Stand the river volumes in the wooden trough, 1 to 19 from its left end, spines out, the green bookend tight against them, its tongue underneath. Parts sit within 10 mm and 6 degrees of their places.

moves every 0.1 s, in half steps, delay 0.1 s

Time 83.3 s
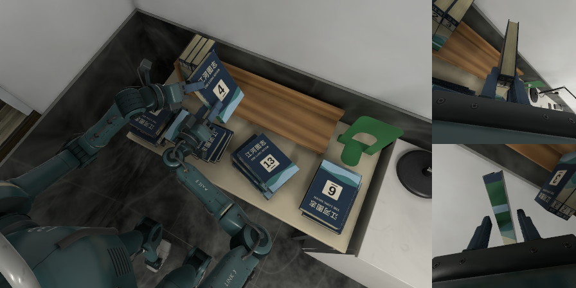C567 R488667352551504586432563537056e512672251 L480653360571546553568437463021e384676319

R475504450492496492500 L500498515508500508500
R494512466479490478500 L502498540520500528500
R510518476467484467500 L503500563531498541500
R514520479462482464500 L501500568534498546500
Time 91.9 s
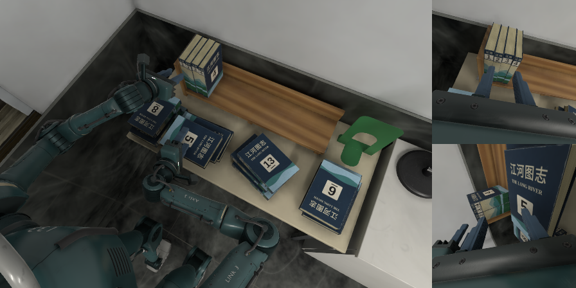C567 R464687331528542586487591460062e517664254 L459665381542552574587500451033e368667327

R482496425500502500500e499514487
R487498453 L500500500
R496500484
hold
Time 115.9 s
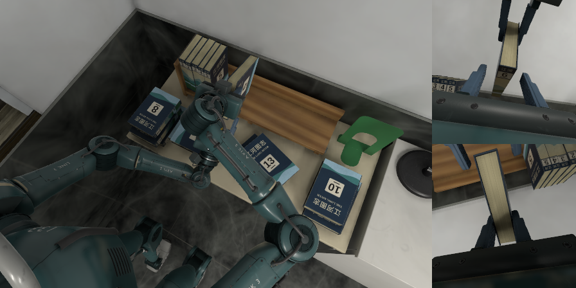C567 R504645353534559573410496544029e530634256 L499664344540447575589503455061e407669315

L513482524
hold
L500500500
L500500498500500500460
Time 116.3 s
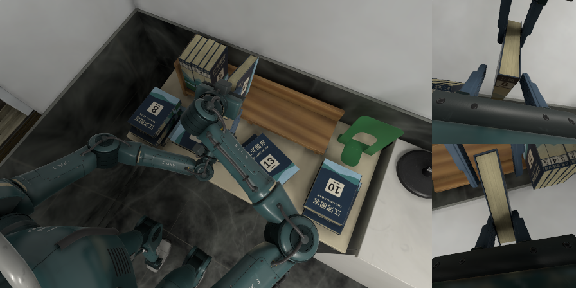C567 R504645353534559573410496544029e530634256 L501661348540448575589503455061e409666316

L500500500500500500460
L498500500500500500460
L498500500500500500460
L500500498500500500460
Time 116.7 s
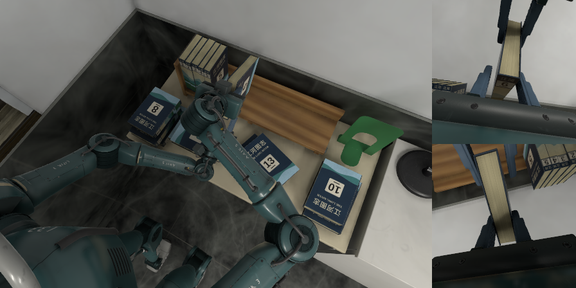C567 R504645353534559573410496544029e530634256 L501661348540448575589503455034e409666316

L500500498500500500466
hold
hold
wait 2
R502498500502500500512
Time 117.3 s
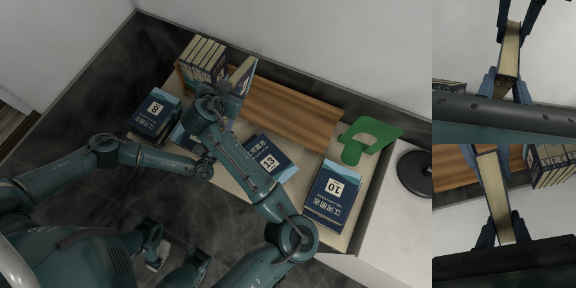C567 R504645353533559573410496544029e530634256 L501661348540448575589503455028e409666316

hold
R500500498500500498500
hold
R495494488500500500521
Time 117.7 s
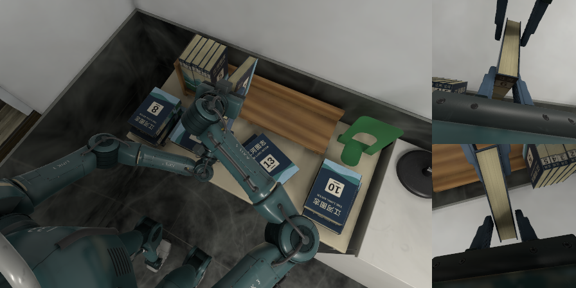C567 R504645353534559574410496544041e530634256 L501662348540449576589503455028e408666316

R486478472500500500500 L500494500
R480464456
R477460451
R496478451496494491500 L498496510493500504500
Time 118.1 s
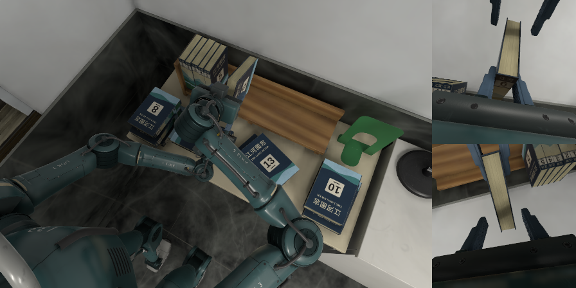C567 R502640346534559574410496544062e531633255 L501661348540449576589503455028e408666316

R535504453492484473500 L495498530477500511500e475486525
R565524455488476458500 L491498545465500516500
R575528455487472453500 L490498549465502518500
R571530454485472453500e542494414 L488498547465502518500
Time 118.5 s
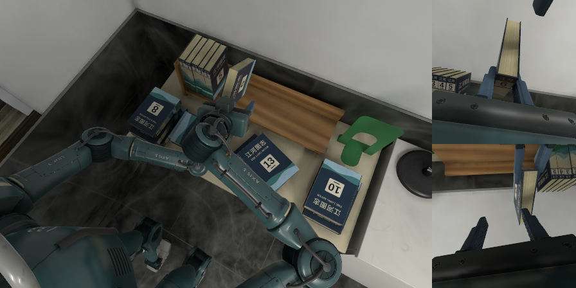C567 R512642336537555575407522529062e540631241 L500662356545474585589503454028e402664322

R565534457487472453500e534494416 L487496544465500516500
R552544457487472453500e526498422 L485498542469500515500
R535560461487472453500 L481502536474500512500
R515576467487474453500 L478504530481502510500
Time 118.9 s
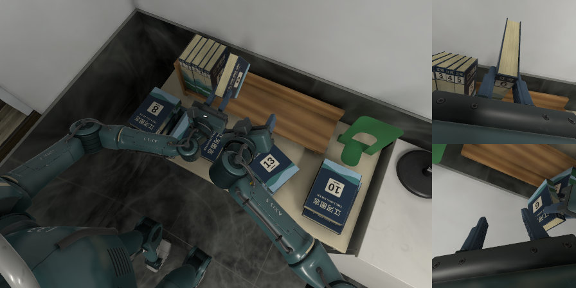C567 R522649328539550578414550511062e545631228 L497663364548499588588502452028e398661326

R495586472487474453500 L475502527486500507500
R476588480487474453500 L477502525485500509500
R464582489487472453500 L482500524481500510500
R452572500487472453500 L489490528477500511500
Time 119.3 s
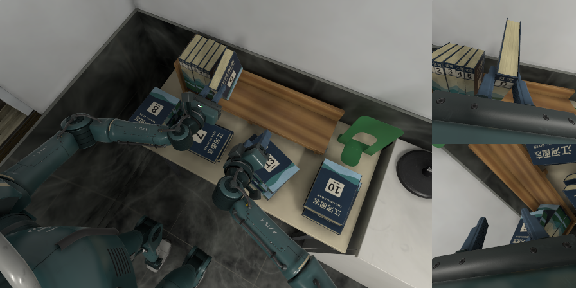C567 R519669322539543582440579487062e546638221 L492664370547519586588502452028e392657330

R444562511487472453500 L495486528472500512500
R440556516487474455500e480520553 L497484528469500515500
R438550517486474457500e480514555 L497488528469500515500
R447540515489478462500e479514550 L498504526476500513500
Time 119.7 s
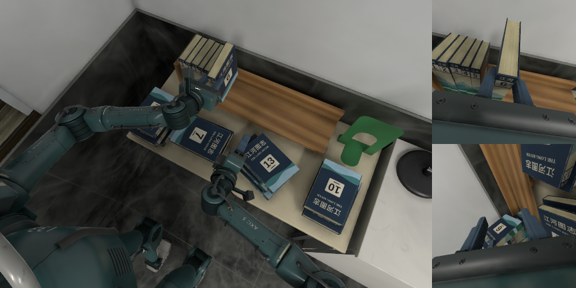C567 R507681325536538585472591470062e542643231 L491662376544544579587500451028e393650333

R462528511494486474500e485512535 L493534527484500506500
R480516505497492487500 L491566529491500504500
L486588531498500501500
L490578522
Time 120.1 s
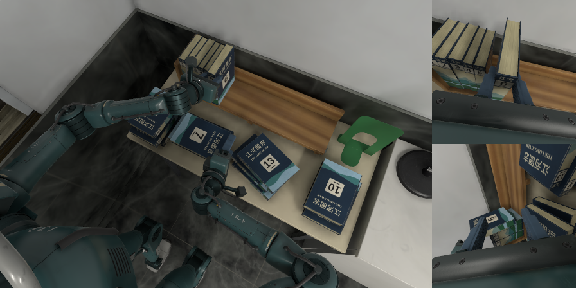C567 R501685327534537587487593466062e540644235 L490672381542553574587500451028e393650333

R500500500500500500500 L493540511
hold
hold
hold
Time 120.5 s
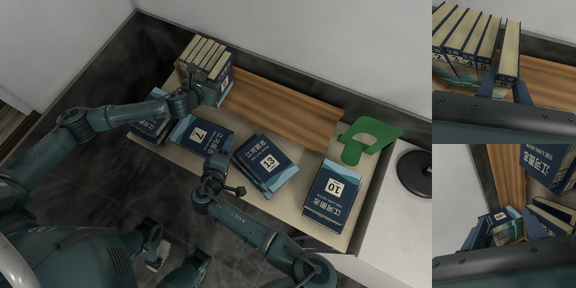C567 R501685327534537587487593466062e540644235 L489680383542553574587500451028e392654331

L500498500
hold
L493506502502500500500
L488514505501500502500
L483520508503500503500
L488516507
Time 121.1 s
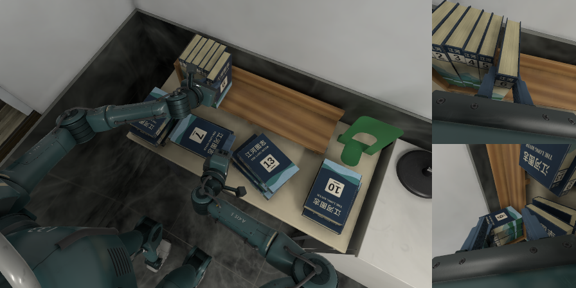C567 R501685327534537587487593466062e540644235 L488682384541553574587501451028e391655331

L491514504502500499500
L495512503500498498500
L498508501
hold
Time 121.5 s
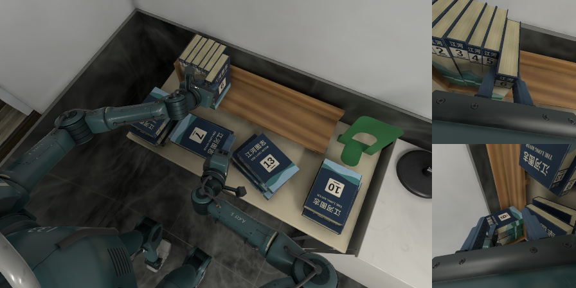C567 R501685327534537587487593466062e540644235 L487685385542553574587500450028e389656331

hold
L498506501500498502512
hold
hold
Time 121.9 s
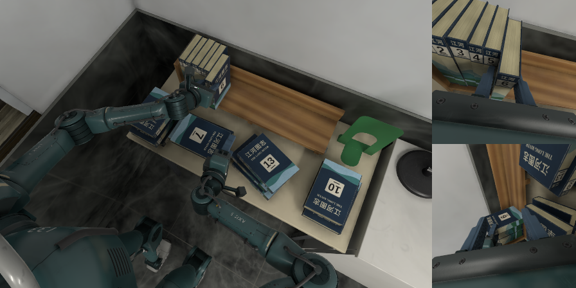C567 R501685327534537587487593466062e540644235 L486686385541553574587500451038e389656331

hold
L491496477
L473492442
L478496431
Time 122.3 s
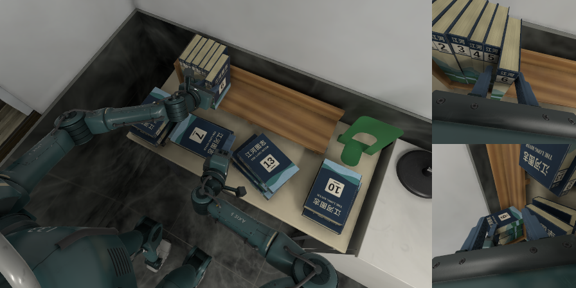C567 R501685327534537587487593466062e540644235 L485685382541553574587500451040e389657331

L509508447
R500500500 L536514487
L543510534
L535502556
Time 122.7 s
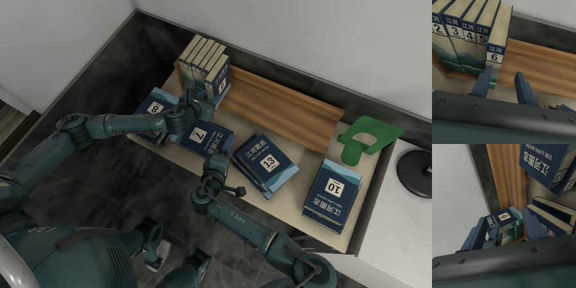C567 R501685327534537587487593466062e540644235 L489687376541553574587501451040e391658330

L523500547
L514498528
hold
L501500502
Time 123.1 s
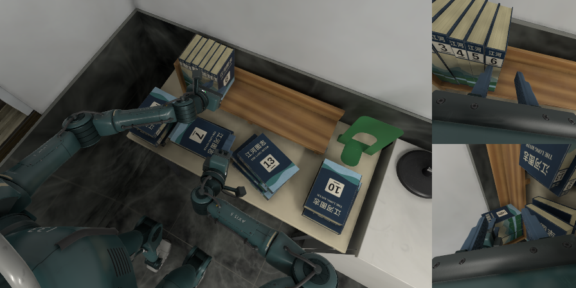C567 R501685327534537587487593466062e540644235 L492687383541553574587500451040e395656329

hold
hold
L484480465
R495500503 L468458432
R463502515498496501500 L468442432
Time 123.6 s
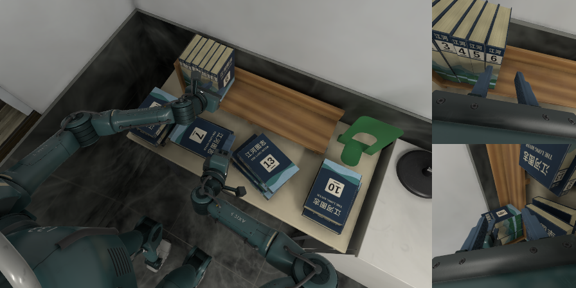C567 R501685327534537587487593466062e540644235 L490684378541553574587500451040e394657330

R428506531496494501500 L483436461
R410510539494492500500 L504426501
R405510540493492502500e448514576 L516422527
R408508539495492503500e445510571 L514446524
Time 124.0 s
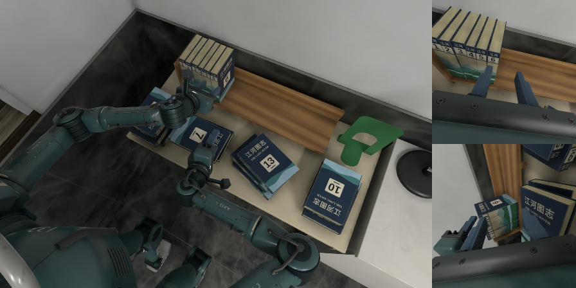C567 R484687334529540587487592462062e531648249 L488668374541553574587501451040e391651333

R415508536496492501500
R445506523 L500500500500500498500
R477500509498498501500
L500500500
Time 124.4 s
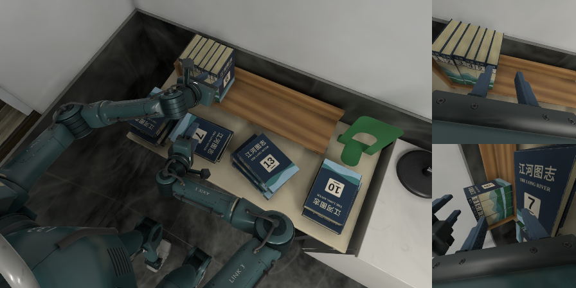C567 R472688339526543587488591459062e523650258 L489666375541553574587500451040e392650333

R502500499
hold
hold
R503530519
R505558536502500499500
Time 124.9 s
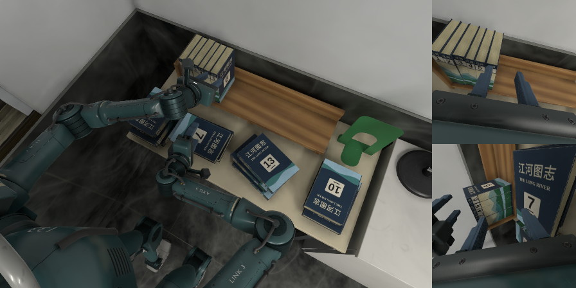C567 R472688339525543587488590459062e524650257 L489666375542553574587500451040e392650333

R503560530
R499540510
R500520500
hold
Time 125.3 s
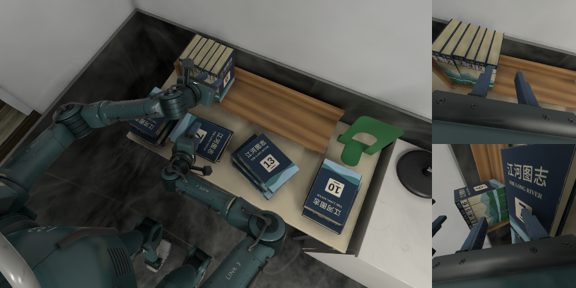C567 R473698344526542587488591460061e520655258 L489666375542553574587500451040e392650333

hold
R487510476e500500500
R476506457
R481492462
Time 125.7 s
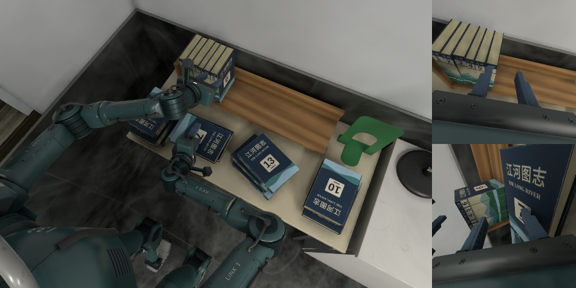C567 R472698343526541588489591461060e520655258 L489666375542553574587500451040e392650333

R491476479
R492472465
R487484437
R485496420e511510480
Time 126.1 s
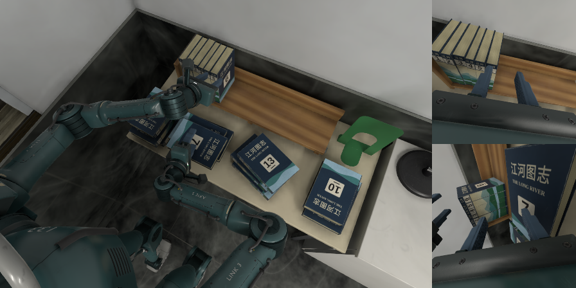C567 R469694333526542587488591460062e522655256 L489666375542553574587500451040e392650333

R486496424e508508485
R491498452
hold
R500500500
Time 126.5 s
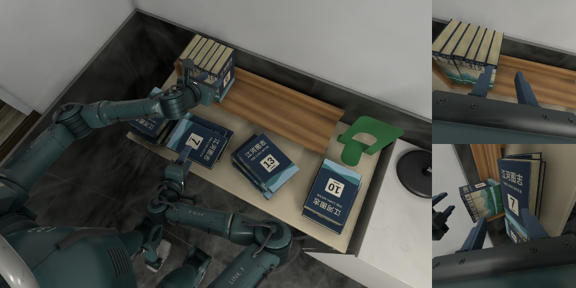C567 R466693321525542587488591460062e524656253 L489666375542553574587500451040e392650333

hold
R500502500
R499518498511502497500
R498536493522502493500
R496544491529500491500
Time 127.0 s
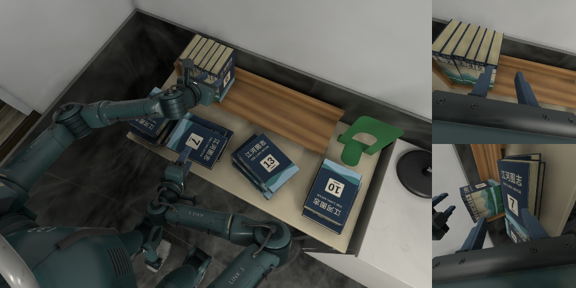C567 R467694321526539588489592462062e523658253 L489666375542553574587500451040e392650333

R496542491529498491500
R496544491529500491500
R497540495527500492500
R504526516517500496500
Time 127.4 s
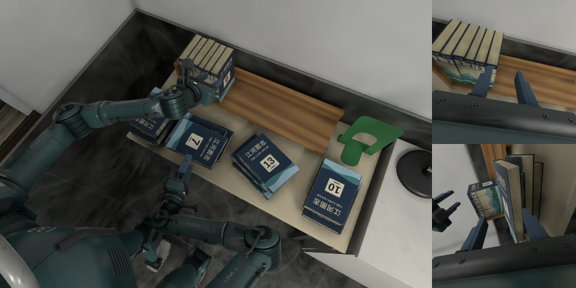C567 R466705319529516594496599485062e517668250 L489666375542553574587500451040e392650333

R513510540e493494513
R517502554e495484519
R515502553
R511502532
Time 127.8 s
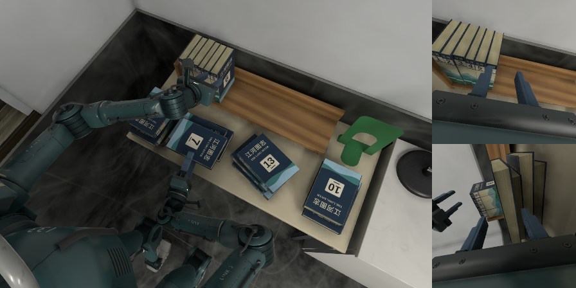C567 R468707326529511595497599490062e516667252 L489665375542553574587500451040e392650333

R503500511
hold
R500500500500500500460
R500500500500500500460
